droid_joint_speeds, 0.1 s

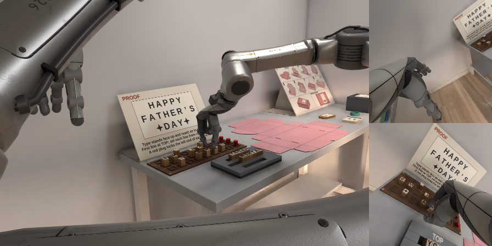R joints 93 51 -86 81 -110 64 -117, 742 -148 66, 0 -1 -100, 99 -11 0, 10, tips 15 32 134, 17 70 135, 7 47 78, -11 44 71. L joints 61 71 -17 122 76 -106 54, 585 336 280, 0 0 -100, -100 0 0, 104, tips 9 10 133, 25 -112 135, 6 -113 135, -11 -113 131. Torso joints 556. Base. Camera 142 495 364, 72 -65 -25, -68 -73 -5

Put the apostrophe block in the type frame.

[-0.03, -0.51, 0.06, -0.97, 0.13, -0.14, -0.54, 0.90, 0.000, 0.000, 0.000, 0.000, 0.000, 0.000, 0.003, -0.001, 0.009, 0.000, 0.000, 0.000, 0.00, 0.00, 0.00, 0.00, 0.00, 0.00, 0.00, 0.00, 0.000, 0.000, 0.000, 0.000, 0.000, 0.000, 0.000, 0.000, 0.000, 0.000, 0.000, 0.000, 0.000, 0.000, 0.000, 0.00]
